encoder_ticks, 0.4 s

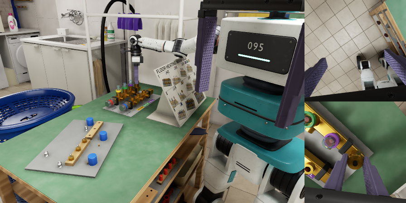R joints 133 116 -108 52 -117 95 148, 92 -801 888, 0 0 -100, -50 -87 0, 33. L joints 116 32 -82 79 -71 115 -127, 474 183 1208, 0 0 -100, 0 -100 0, 128. Torso joints 388. Base. Camera 737 354 1328, -51 -76 -41, -83 55 1
3561,3370,817,2645,716,3134,3728,33,3363,2407,1120,2944,1237,3355,603,128,388,0,0,2048

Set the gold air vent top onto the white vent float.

3575,3373,815,2645,704,3137,3904,48,3363,2407,1120,2944,1236,3354,604,128,389,0,0,2048
